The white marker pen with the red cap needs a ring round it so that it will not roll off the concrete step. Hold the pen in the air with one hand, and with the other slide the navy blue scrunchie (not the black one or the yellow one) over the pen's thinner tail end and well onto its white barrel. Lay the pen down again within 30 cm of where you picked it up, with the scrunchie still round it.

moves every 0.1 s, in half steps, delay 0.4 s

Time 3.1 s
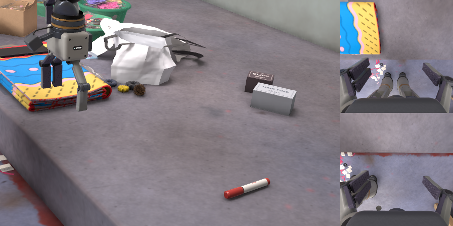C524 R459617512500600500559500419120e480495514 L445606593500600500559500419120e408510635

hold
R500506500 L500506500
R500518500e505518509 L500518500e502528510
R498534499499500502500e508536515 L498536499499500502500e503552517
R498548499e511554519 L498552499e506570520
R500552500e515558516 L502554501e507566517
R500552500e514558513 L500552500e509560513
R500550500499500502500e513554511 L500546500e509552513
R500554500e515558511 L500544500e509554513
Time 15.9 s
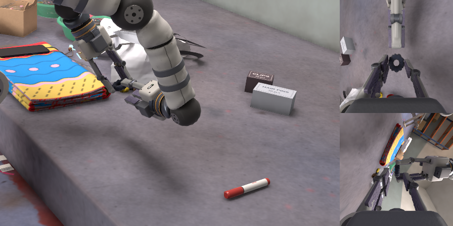C524 R489638584443516581452414483034e488571527 L479637594557582502433548443040e419545634

R500500500499500502475
hold
hold
hold
hold
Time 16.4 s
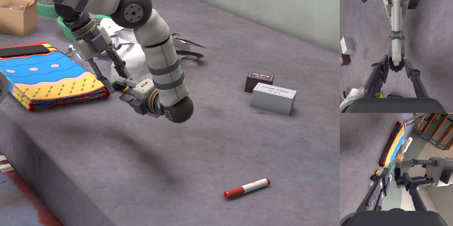C524 R486639588443516581452414484034e487571529 L479637594557582502433548443040e419545634

hold
R501500498 L500498500500500500496
hold
R501500498498500499496
hold
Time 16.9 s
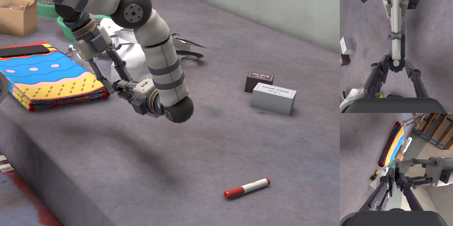C524 R486639588443516581452414484012e487571529 L479637594557582502433548443042e419545634

hold
R498502499
R498502499502500496500
hold
R500502500502500496504 L501500503499498502500
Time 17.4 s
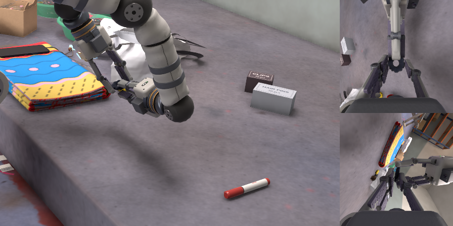C524 R486639588443517581453413485013e487571529 L480637594558582502433549444042e419545634

hold
hold
L500500500500500500500
hold
hold
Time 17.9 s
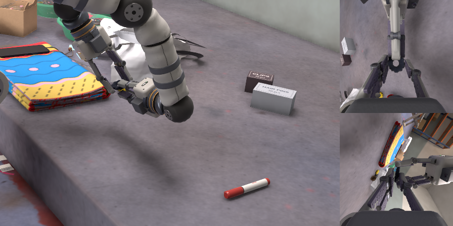C524 R486639588443516581454413485013e487571529 L479637594558582503433549444042e419545634

hold
L500500500499500502513
hold
hold
R498500499502498496500
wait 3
